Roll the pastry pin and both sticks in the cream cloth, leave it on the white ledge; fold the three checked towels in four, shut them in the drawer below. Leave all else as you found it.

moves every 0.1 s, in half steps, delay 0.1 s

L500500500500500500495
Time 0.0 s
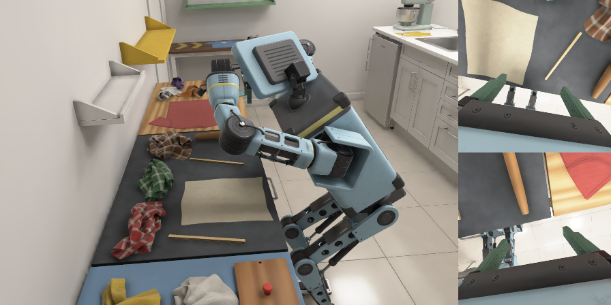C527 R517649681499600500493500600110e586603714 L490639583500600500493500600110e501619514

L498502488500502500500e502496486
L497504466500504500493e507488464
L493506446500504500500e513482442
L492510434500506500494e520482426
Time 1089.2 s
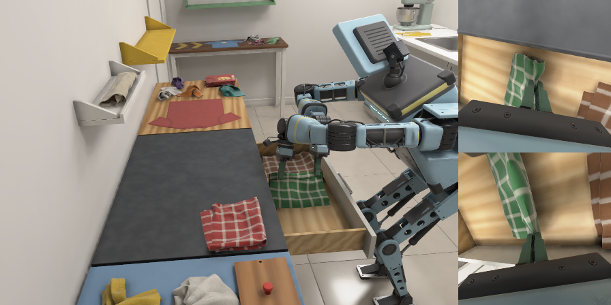C527 R586706595493592463493537593004e587651692 L546706592483591462493538592005e593638547

R493524536492498496500 L497522536492504502500
R493522532492500496500 L497522532494504502500
R495520526494498496500 L499520528494504502500
R495520524496498498500 L499518524
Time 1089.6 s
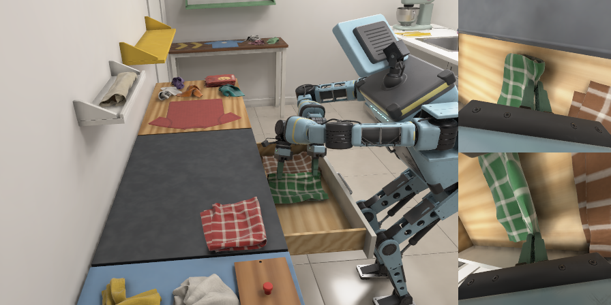C527 R586712602494590458493542591004e591655701 L545712599484589457493543590005e594643558

R495520522 L499518522
R498518520 L500518520
R498516518e508498514 L500516518
R496514514 L500514516
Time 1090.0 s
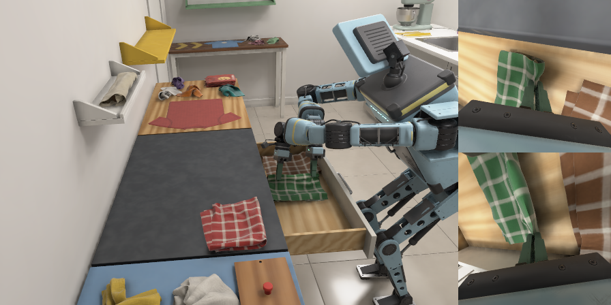C527 R586715606494590458493542590004e594656705 L545715603484588456493543590005e596646564

R496510510 L500510512
R496506506
hold
R498500502 L500500502
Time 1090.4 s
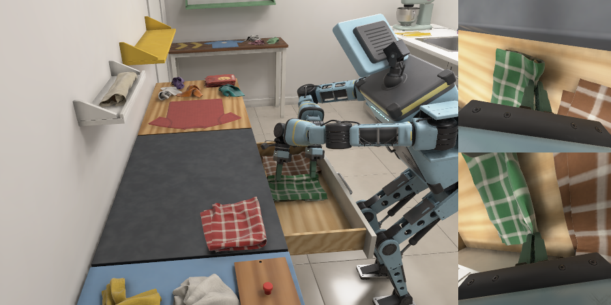C527 R585717607494590458493542591004e594656706 L545717604484589457493543590005e596647566

hold
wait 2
Le498508490
Le500520486
Le500528486
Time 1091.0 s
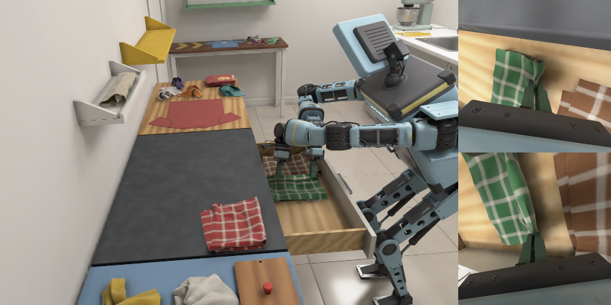C527 R585717607494590458493542590004e594656706 L545717604484589457493543590005e596649565

L498500500500504504500e500530490
Le502530490
Le504530492
R498502502 L500502502500502502500
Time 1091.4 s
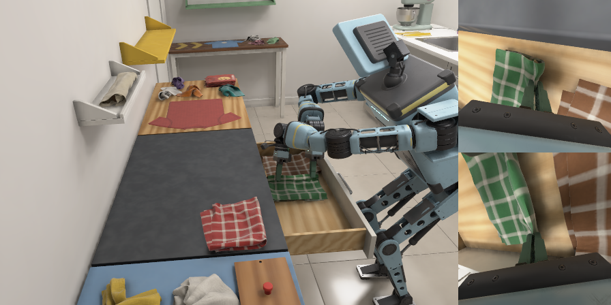C527 R585717607494590457493542590004e594656706 L545717604483589457493542590005e597656564

R496504506498502500500 L498504506500502498500
R498506508498502502500 L496506510500502496500
R500506508498502504510 L496506510502500494510
R500504506502502504506 L498504506504498496504
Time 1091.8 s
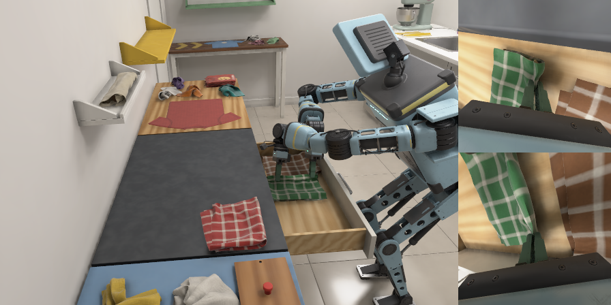C527 R585718608492590457494543590006e595657708 L545718606486590458495542591011e599657568

R498502504504502502512 L498502504504500500507
R498500504506500502500 L498500504506500500500
R500498504508500500516 L500500506508500500509
R500498508514500500500 L500498508514500500500
